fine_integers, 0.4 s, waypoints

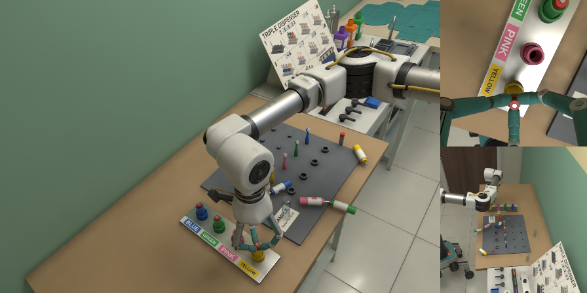R 541 -122 917, -2 -2 -100, -58 -82 3, 8, tips 0 -9 198, 10 6 198, -9 6 199. Base. Camera 452 269 1610, 25 -70 -67, -96 -24 -11
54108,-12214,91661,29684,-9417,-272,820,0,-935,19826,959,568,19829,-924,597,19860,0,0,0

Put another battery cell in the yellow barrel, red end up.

54093,-12189,91556,29686,-9413,-284,857,0,481,19322,-968,-530,18917,1093,-609,18942,-5,1,-1
